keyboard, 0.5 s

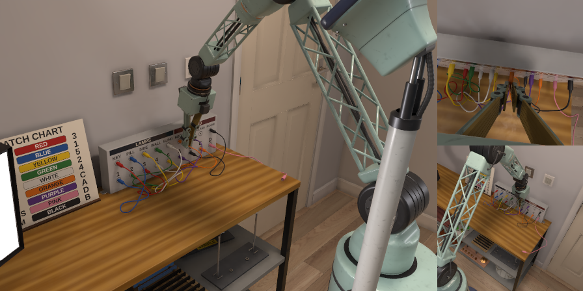R -101 713 1539, -18 97 18, 71 0 71, 9. Camera 849, 2 43 90, 100 -4 0

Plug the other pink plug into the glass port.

> r2 s1 z19
